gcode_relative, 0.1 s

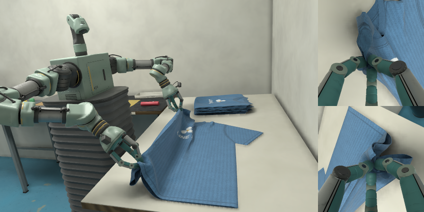R 492 -418 103, 74 1 -67, -67 0 -74, 5, tips 0 -4 146, 10 8 147, -12 8 145. L 487 148 103, 44 0 -90, 90 0 44, 5, tips 0 2 147, 3 -14 148, -14 -6 141. Base. Camera 823 -1019 471, -35 90 -27, 94 33 -12

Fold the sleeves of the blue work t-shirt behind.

T1 G91 G1 X-1.7 Y-0.6 Z-1.2 A0.0 B0.0 C0.0 S22.4
T2 G91 G1 X-2.3 Y0.4 Z-1.5 A0.2 B0.5 C-0.1 S20.4
